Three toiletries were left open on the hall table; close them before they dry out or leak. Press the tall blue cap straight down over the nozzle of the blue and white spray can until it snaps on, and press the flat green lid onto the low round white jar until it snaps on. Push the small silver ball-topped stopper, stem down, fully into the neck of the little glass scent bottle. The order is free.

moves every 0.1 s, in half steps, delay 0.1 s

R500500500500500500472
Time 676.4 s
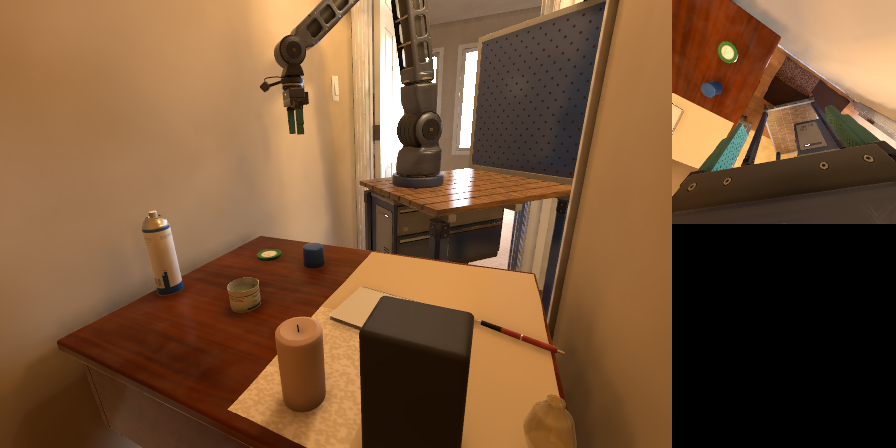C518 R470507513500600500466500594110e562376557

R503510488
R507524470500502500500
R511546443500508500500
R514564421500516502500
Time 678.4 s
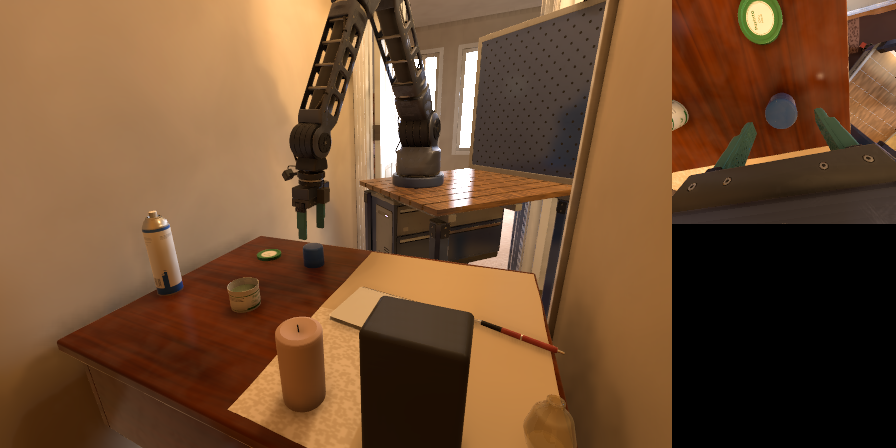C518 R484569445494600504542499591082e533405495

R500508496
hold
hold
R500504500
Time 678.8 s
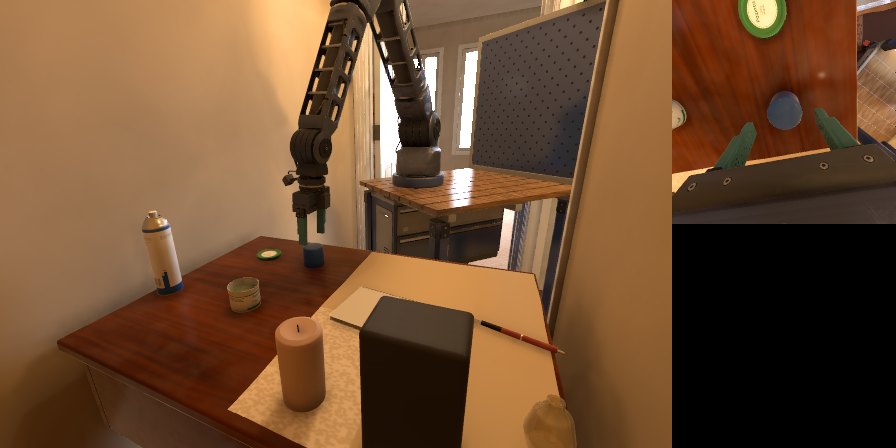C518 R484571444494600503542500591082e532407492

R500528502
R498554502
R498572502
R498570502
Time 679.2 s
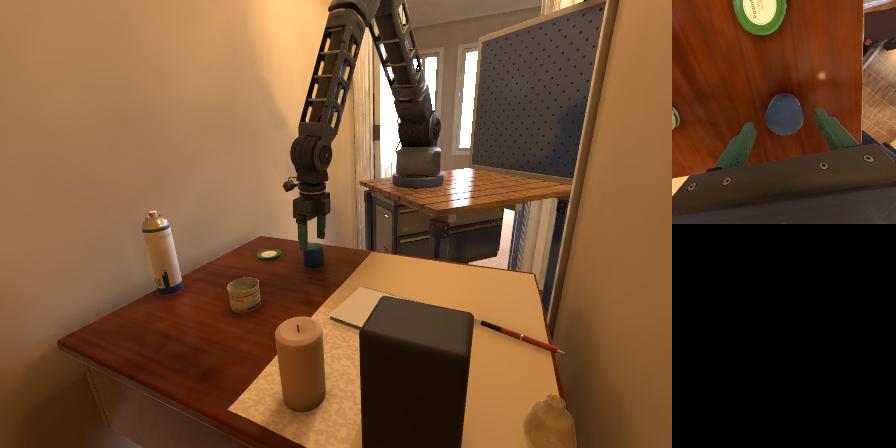C518 R484577444494600503542500591082e530409490

R498552502
R498532502500500500471
R500516500
hold
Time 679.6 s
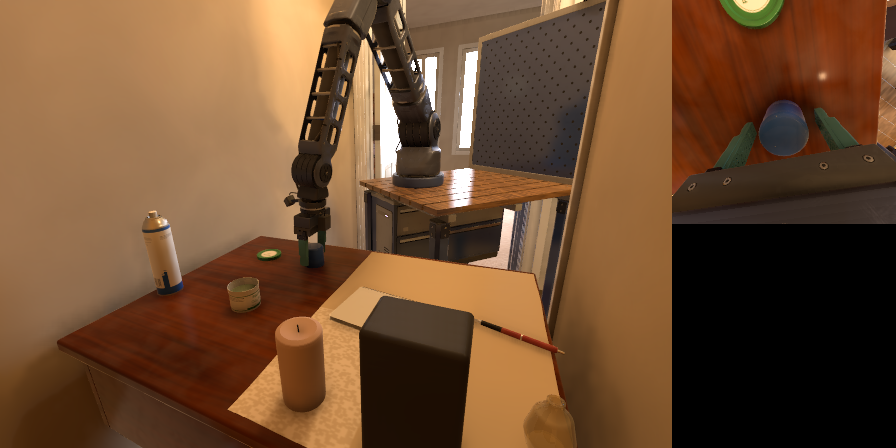C518 R483586444494600503542500591082e526416485

hold
R500500500
hold
hold
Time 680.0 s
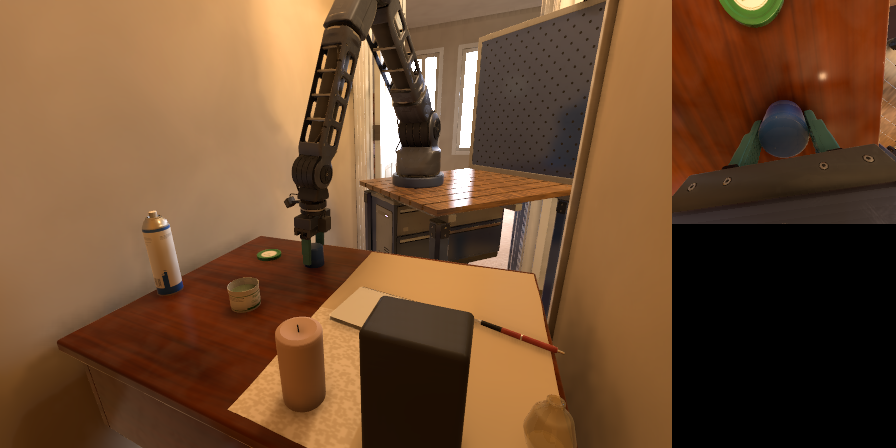C518 R483587444494600503542500591056e526416484

hold
R500500500500500500497
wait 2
R500478500
R498452500
R482420495
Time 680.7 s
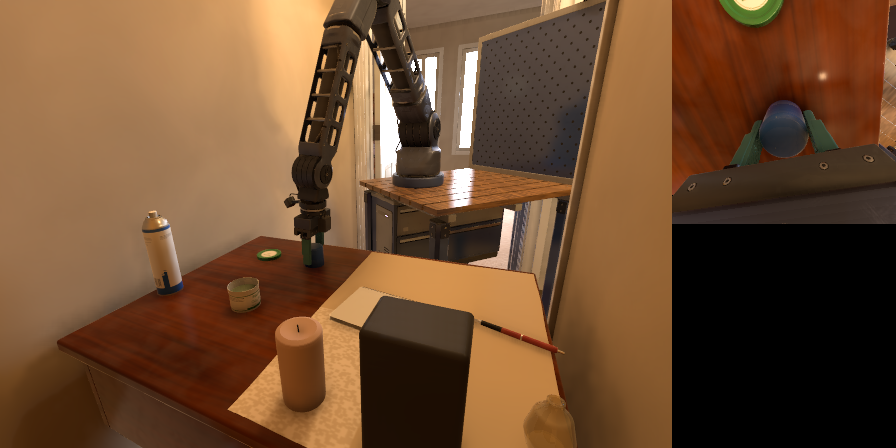C518 R483586444494600503542500591054e526416485

R463404488
R439396479
R423400474
R408406469
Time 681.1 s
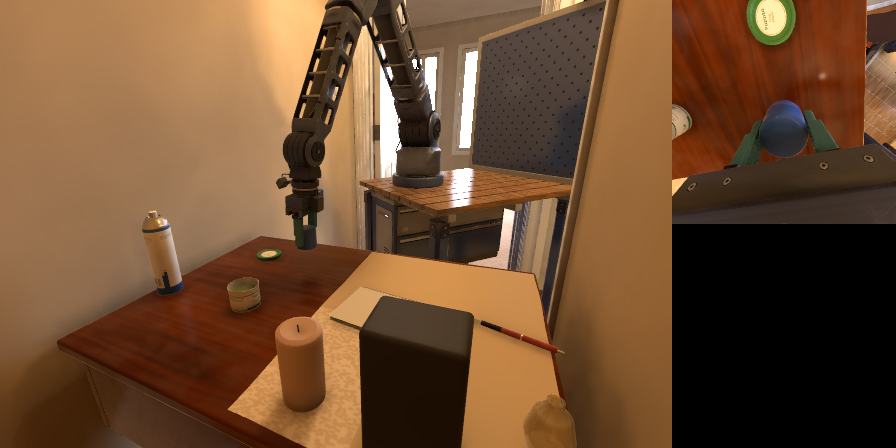C518 R478571442494600503542500591054e529408492

R402414467
R398418467
R396424465
R392428465
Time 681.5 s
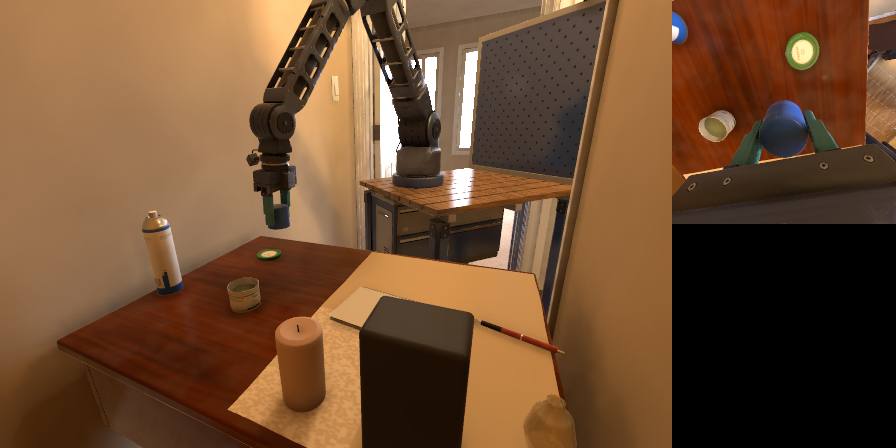C518 R464557437494600503542500591054e526406497

R392430463
R388434464
R388436462e452534496
R384442462e446542493
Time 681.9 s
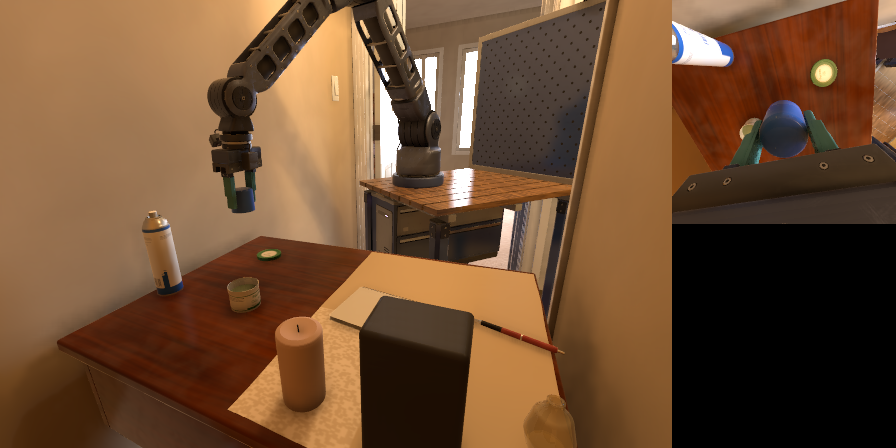C518 R443542430494600503542500591054e520410497

R384446462e443548489
R382452462e441558483
R380458460e437568477
R382474462e433582473
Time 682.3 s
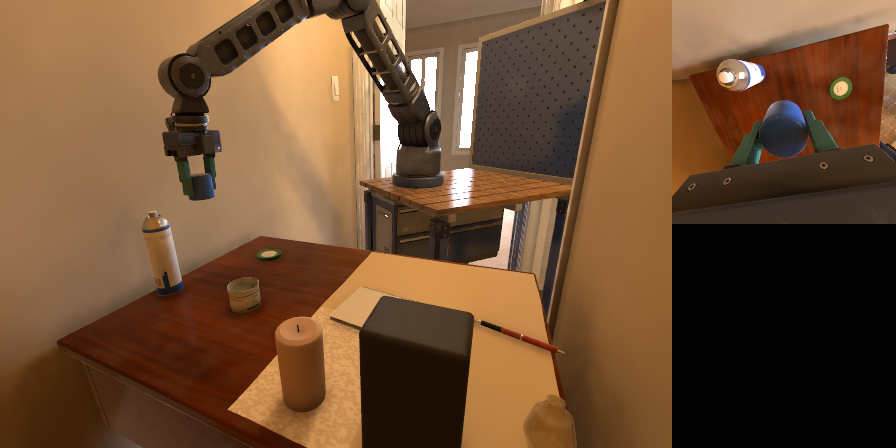C518 R425533424494600503542500591054e510418495

R390492463e430590471
R417518472e445578477
R447532483e461558484
R478530491
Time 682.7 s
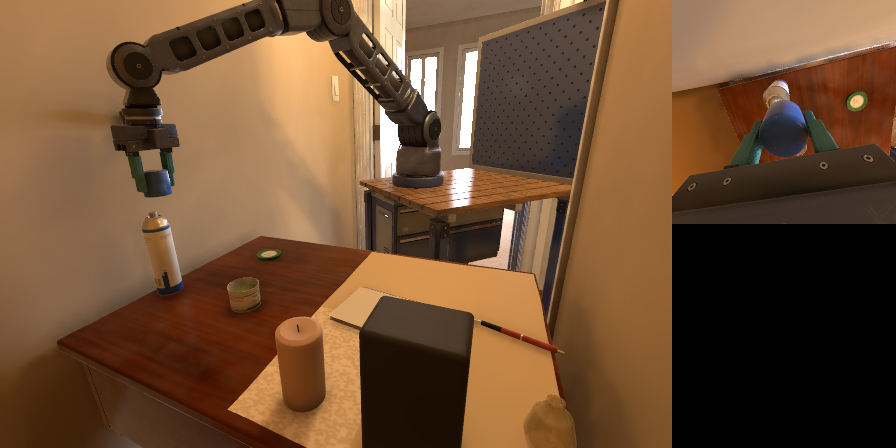C518 R404529417495600503542499591054e498433490

hold
hold
R500500500
hold
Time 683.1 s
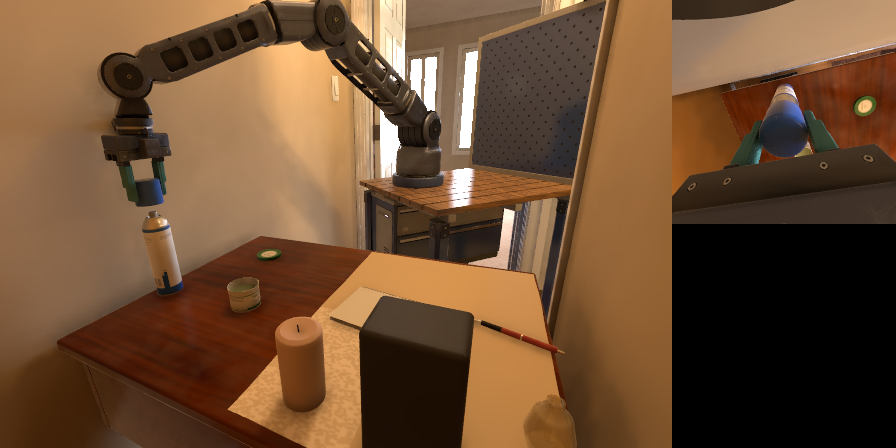C518 R400534415494600503542500591054e496437489

R500502500
R502520500
R502540500
R502552498
R500550498
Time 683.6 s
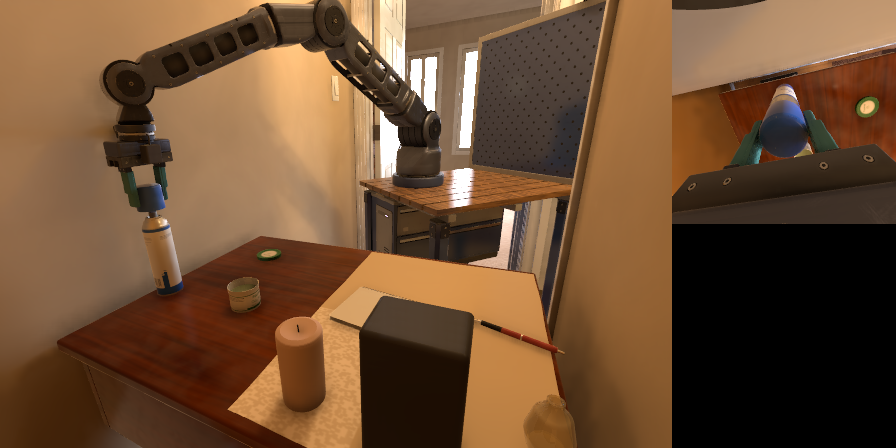C518 R400538415494600503542500591054e495438489

R500538500
R500528500500500502490
R500520500
R502516500
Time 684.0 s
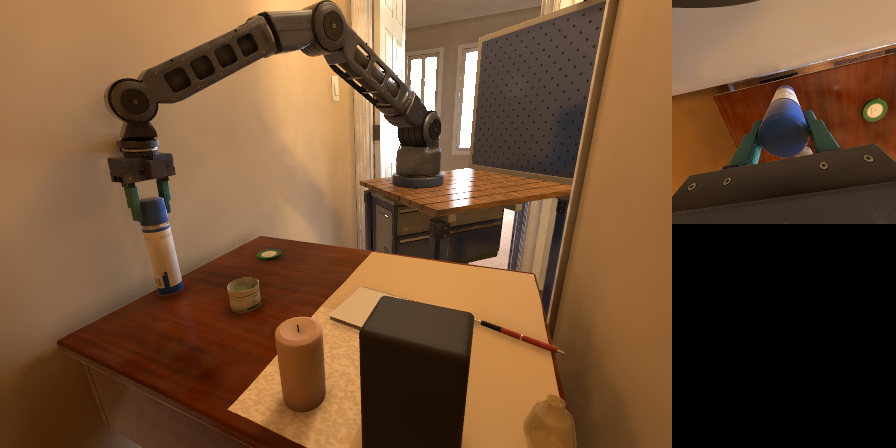C518 R400544415494600503542500591056e494441487

R500518500
R500520500
R500526500
R500532500
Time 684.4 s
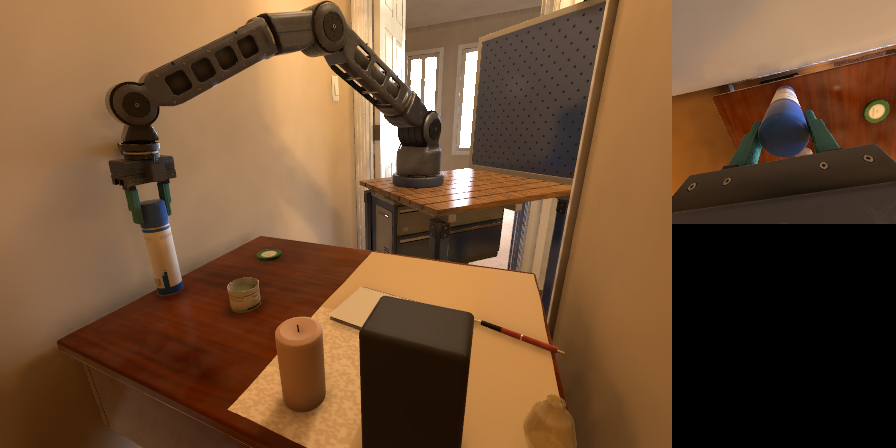C518 R400545415493600503542500591056e494441487

R500532500
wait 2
R500520500
R500508500
R502498500
R502490500
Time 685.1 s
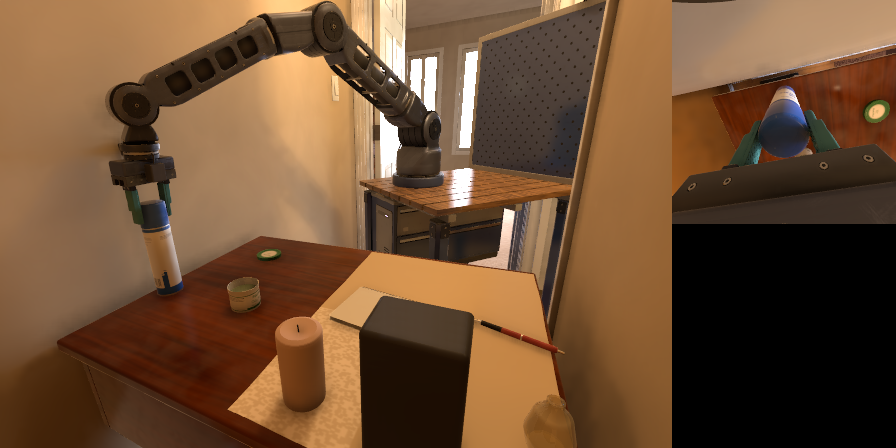C518 R400546415494600503542500591056e494441487

hold
R500490500
hold
hold
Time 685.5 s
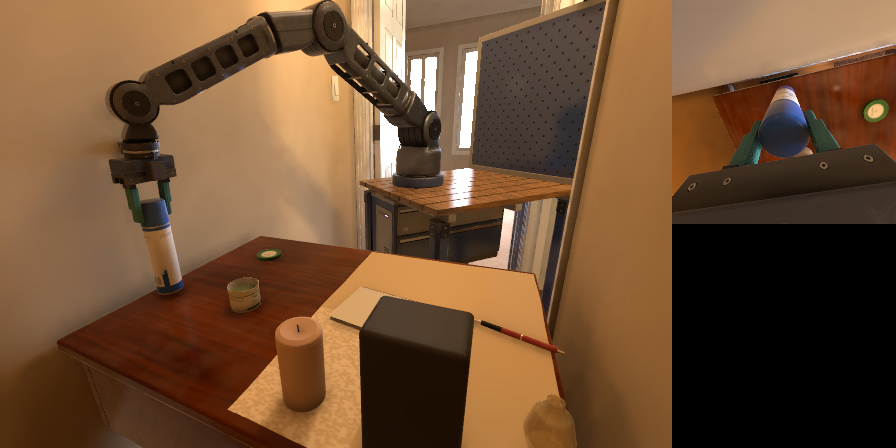C518 R400545415493600503542500591056e495441487

R500502500
R500508500
R500510500
R500506500500500500526
hold
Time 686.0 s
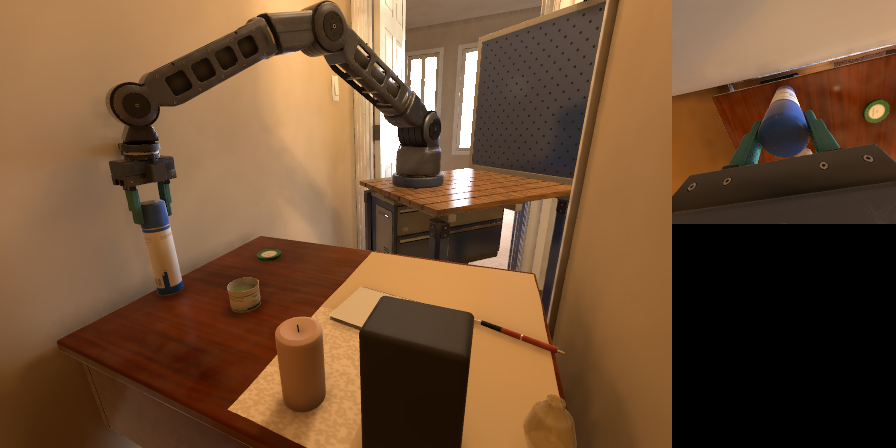C518 R400546415493600503542500591056e494441487

hold
hold
hold
hold
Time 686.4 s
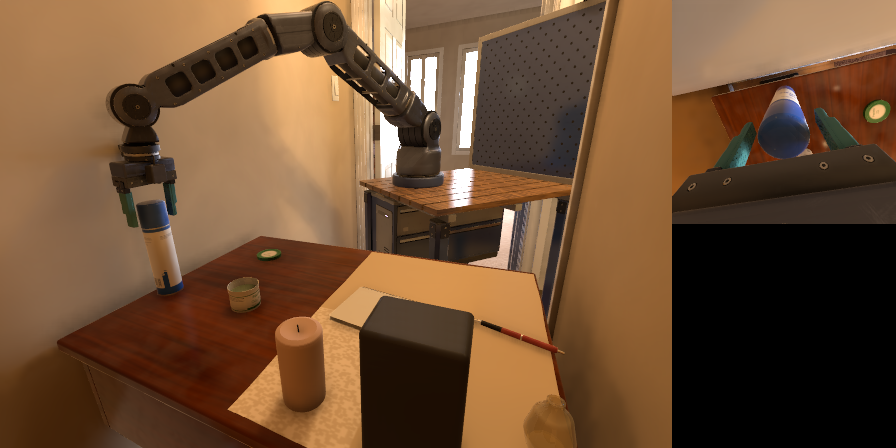C518 R400546415493600503542500591082e494442487

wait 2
R500478500
R500452500
R506418504
R517402513500500498500
R538404534
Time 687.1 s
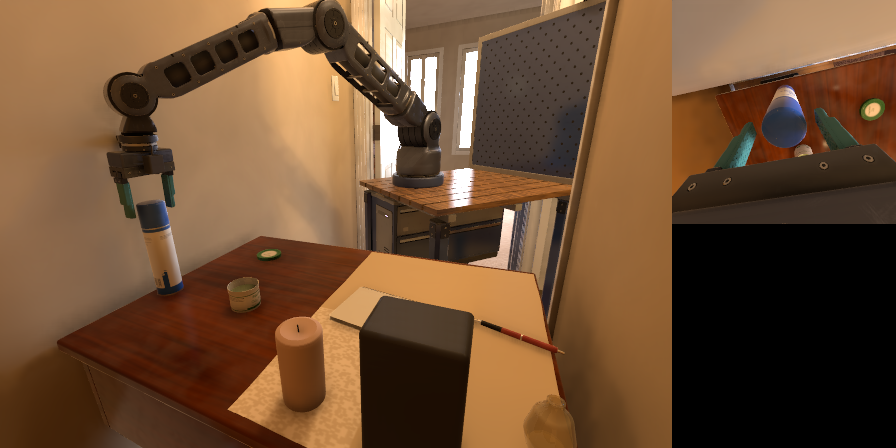C518 R400540415493600503542500591082e496439488

R561424555498502496512
R580464572
R590502580498500496500
R590536580
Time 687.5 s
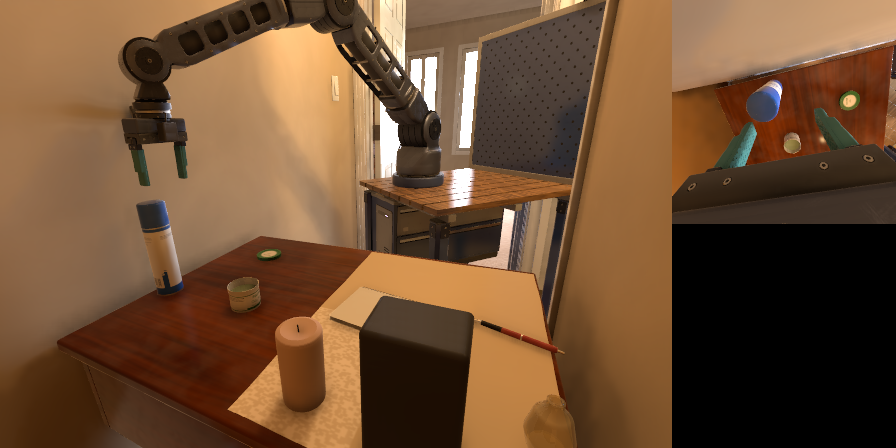C518 R407526422495600502543500590082e504423496

R588554578500500496500
R584568572
R580576570500500496500
R575582566
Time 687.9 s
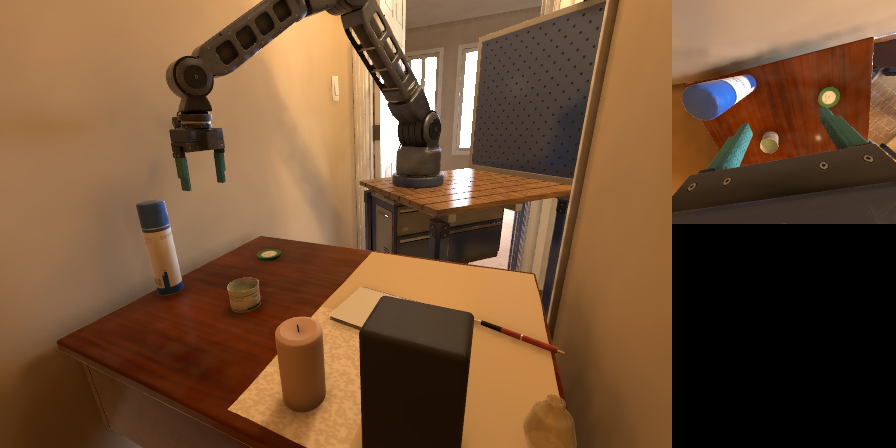C518 R424534437496600501543500590094e511412503

R571588565498500496500
R567592559
R563598557500500496500
R559604551
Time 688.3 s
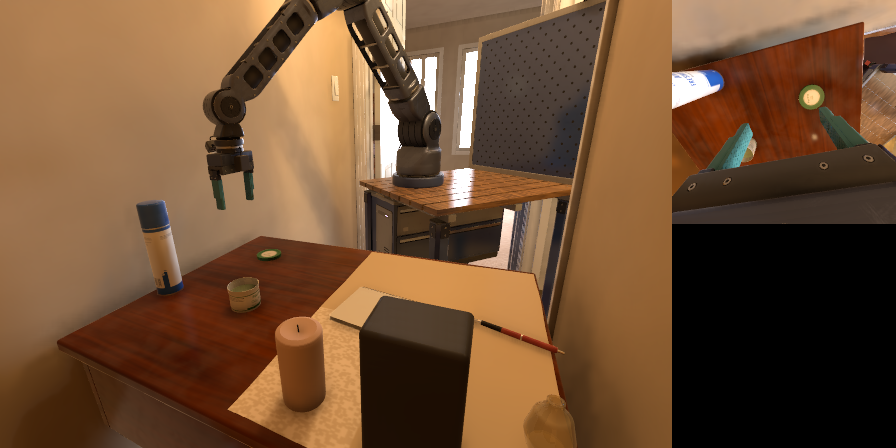C518 R437549449498600500543501590094e513408506

R554608547500500496500
R544608540
R536604530e459538488
R523590519e461540484
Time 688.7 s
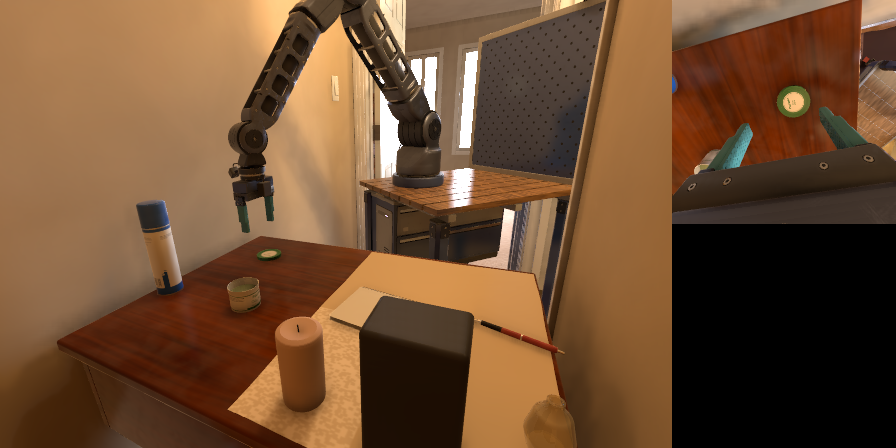C518 R446566457500600500543500590094e510412505

R513570511e469534486
R504540504e483522489
Re492510494
R500502500
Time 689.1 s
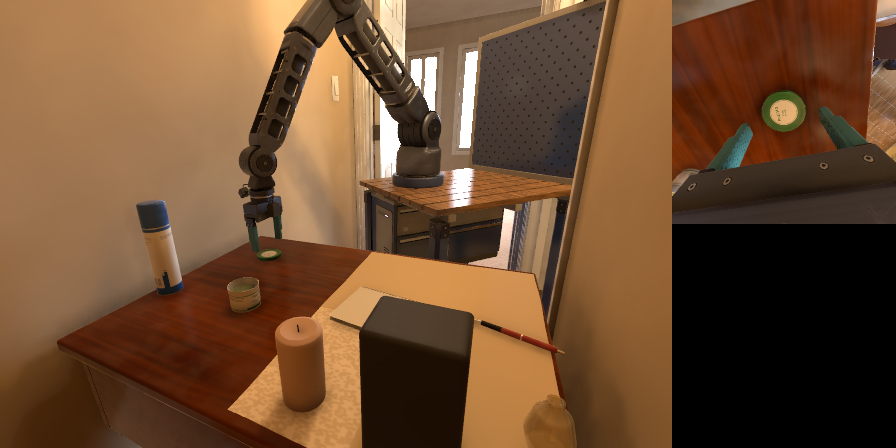C518 R450582460500600500543500590094e504418502

hold
hold
R500514500
R498530500
R498538500
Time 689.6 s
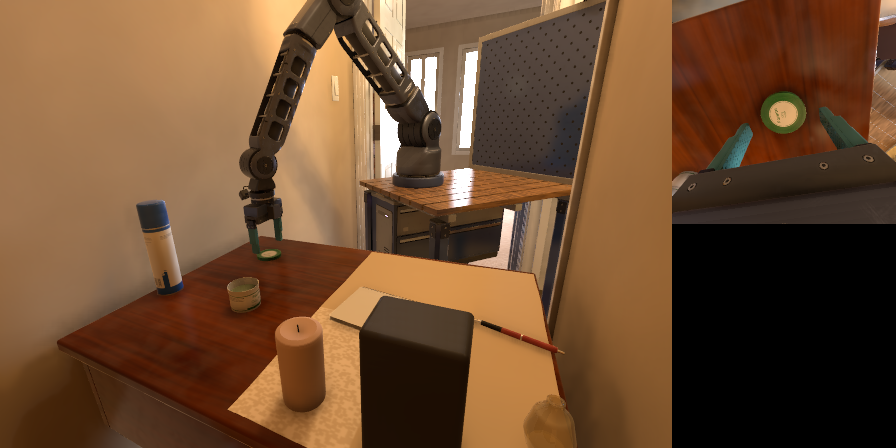C518 R450582460500600500543500590094e504418502

R498532500
R500522500
R500514500500500500460
R500508500500500500460
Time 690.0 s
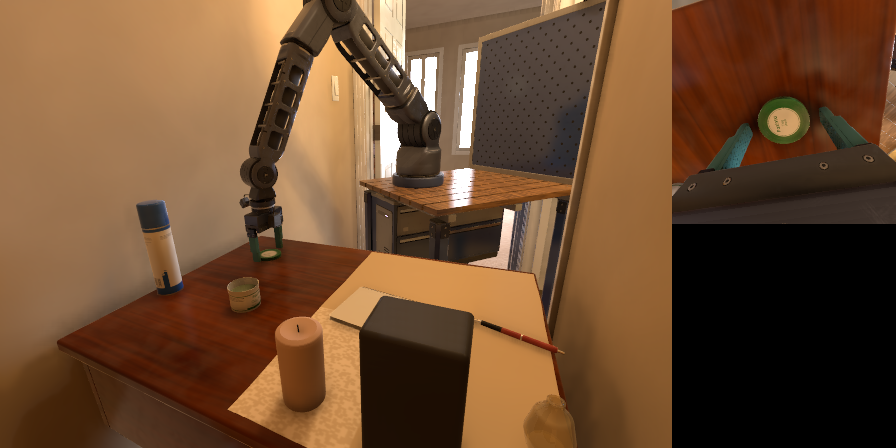C518 R449589460500600500543500590094e501422500

R500506500500500500460
hold
R500500500500500500460
R500500500500500500490
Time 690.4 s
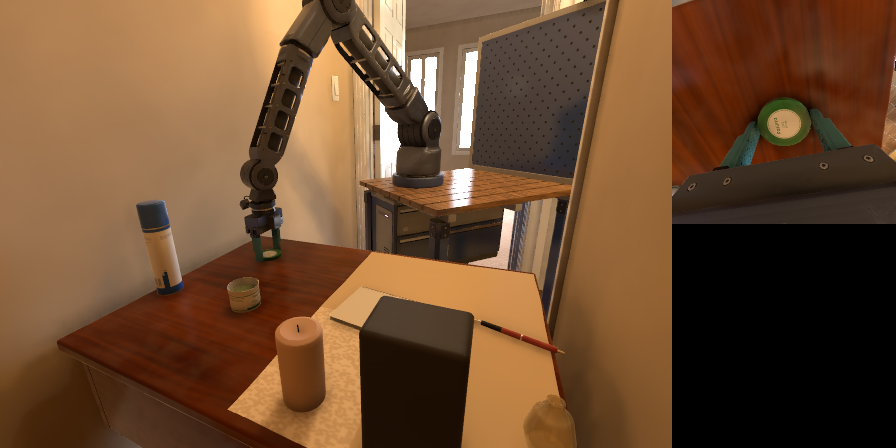C518 R449589460500600500543500590071e500423499

R502500500500500500490
R502500500500500500490
hold
R500500500
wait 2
R500480496
R499460486
R500440460
R501436434
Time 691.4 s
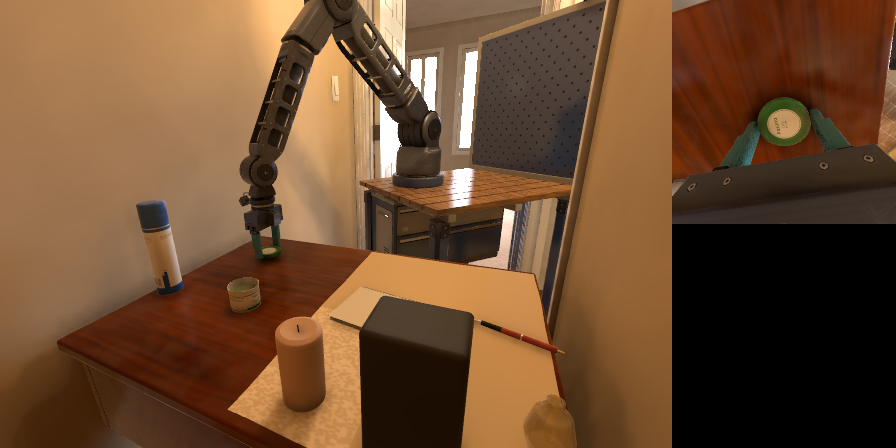C518 R450585459500600500543500590071e502421500

R501440408
R501446394
R500452386
R502458382
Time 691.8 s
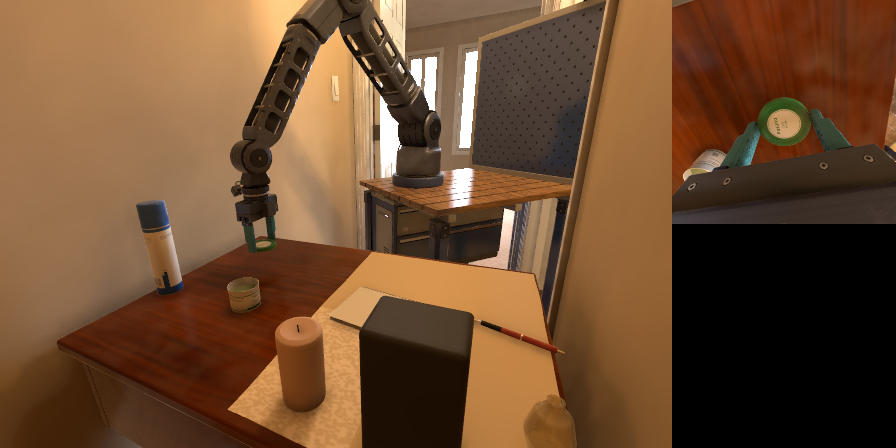C518 R450575443500600500543499590071e508419496

R502464380
R502468380
R500472380
R502476378
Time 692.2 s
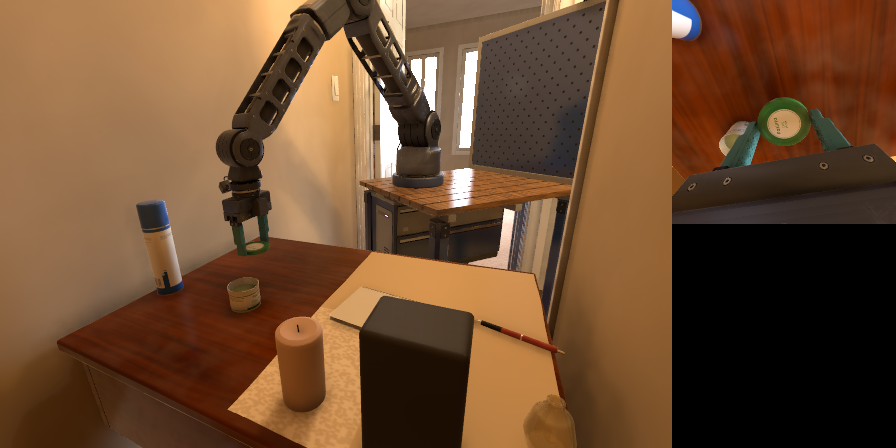C518 R450569422500600501543499590071e513422488

R502484382
R503492390
R502504414
R499512440
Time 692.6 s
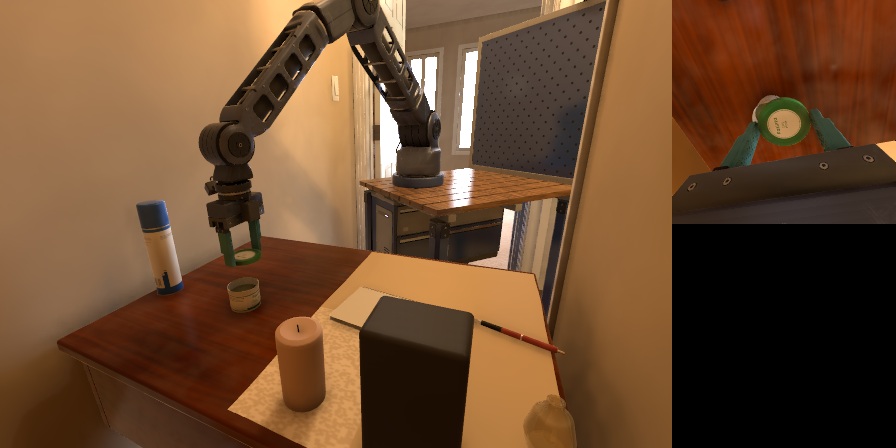C518 R451566404500600501543499590071e515430478

R500512468
hold
R500502498498500500500
hold
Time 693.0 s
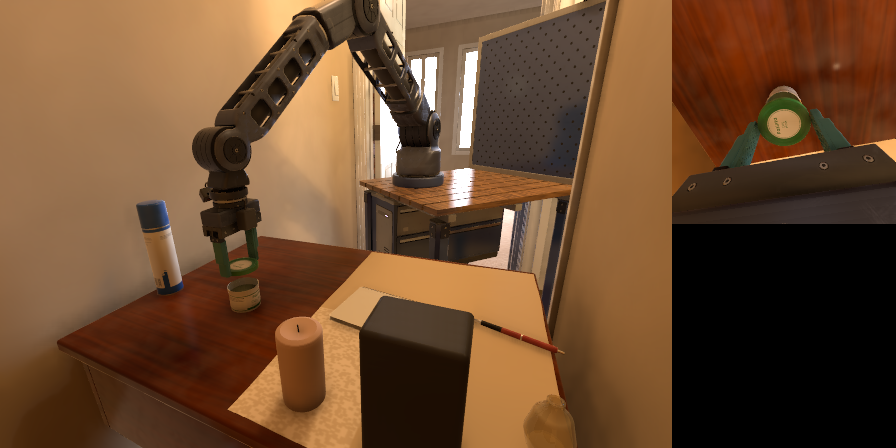C518 R451568396500600500543500590071e515435474

hold
R500518500
R498534500
R498548502
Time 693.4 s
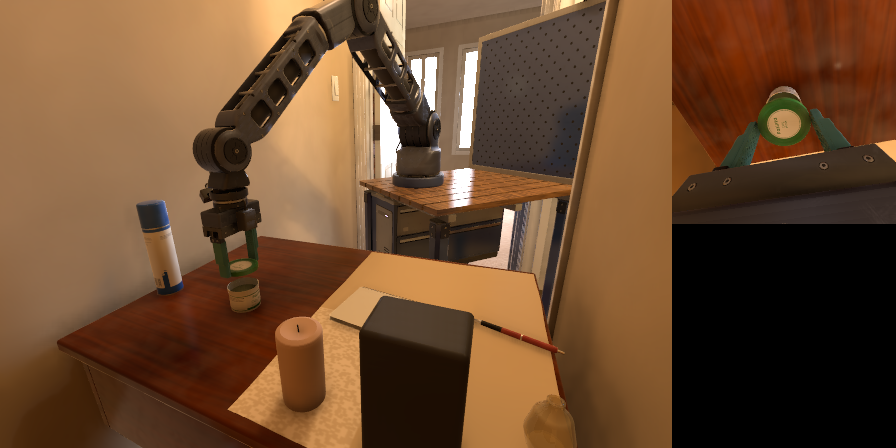C518 R451568396500600500543500590071e514435474

R498542502
R500536500
R500526500
R500518500
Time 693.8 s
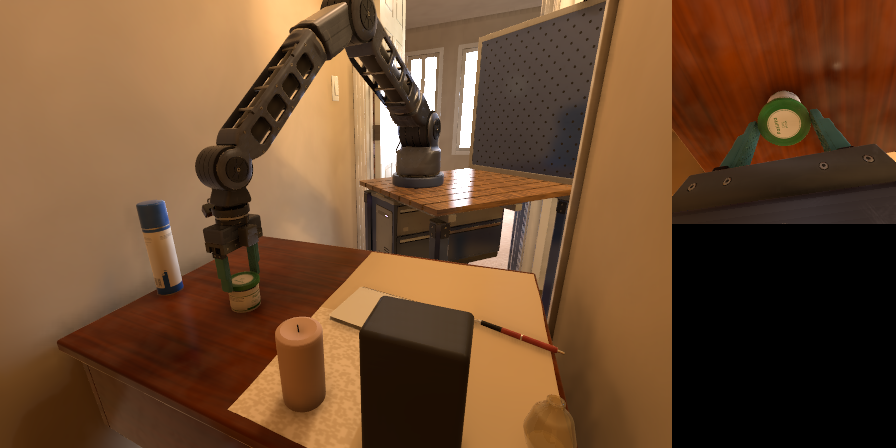C518 R451577396500600500543500590071e513439472

R500516500
R500516500
R502520500
R502526500
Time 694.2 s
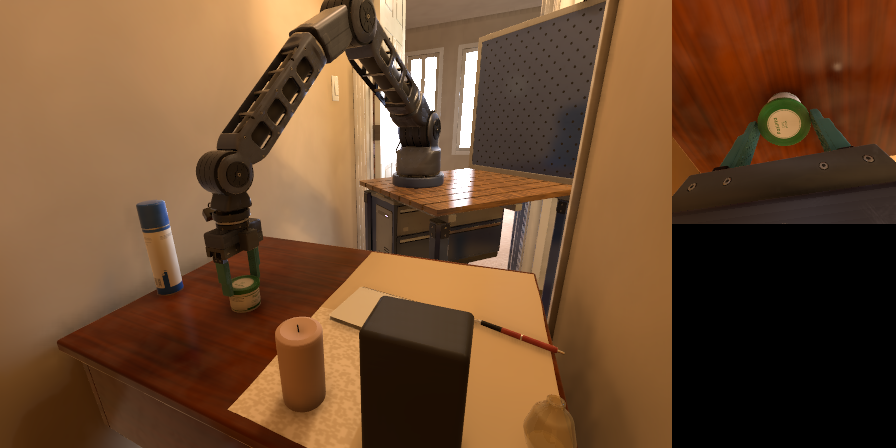C518 R451578396500600500543500590071e512441471

R502532500
R502534500
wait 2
R502520500
R502508500
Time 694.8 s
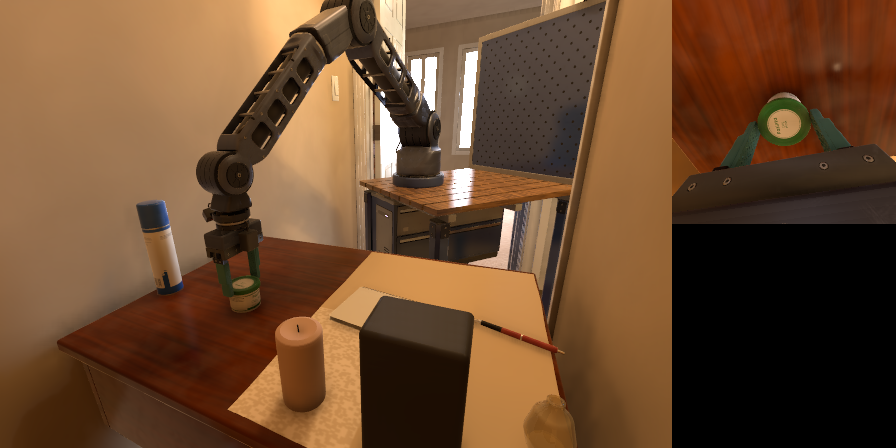C518 R451579396500600500543500590071e512441471

R502498500
R502490500
hold
R498490500
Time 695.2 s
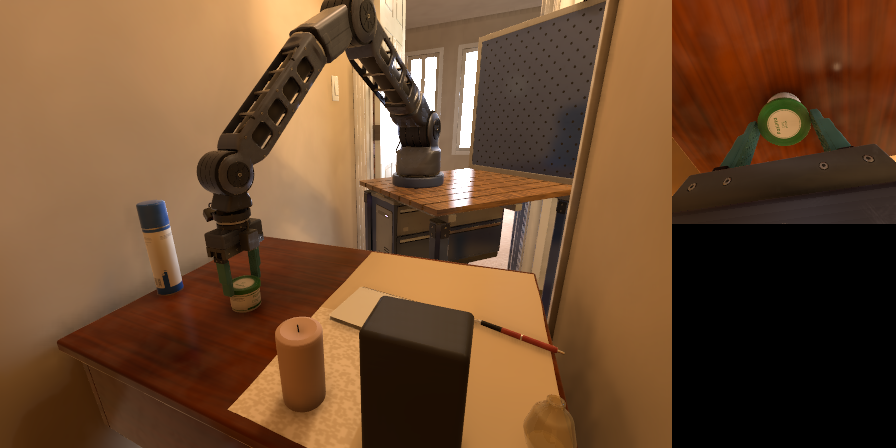C518 R451578396500600500543500590071e512441471

hold
hold
hold
R500504500
R500510500
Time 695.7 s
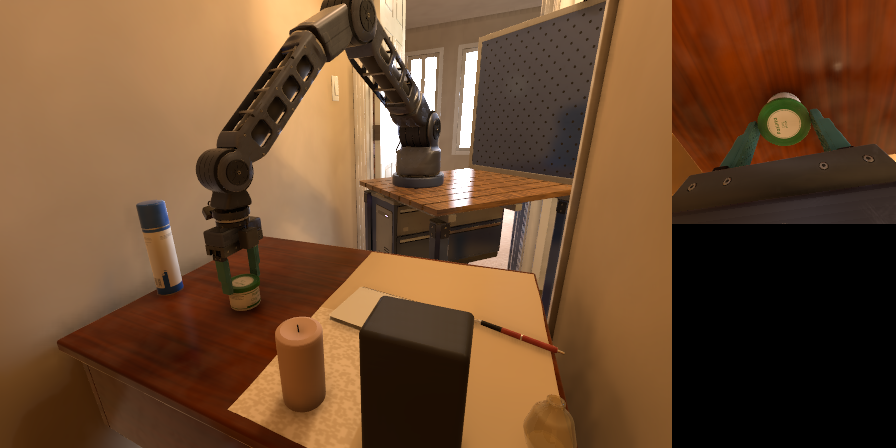C518 R451577396500600500543500590071e513440472

R502512500
R502506500500500500523
R500504500
hold
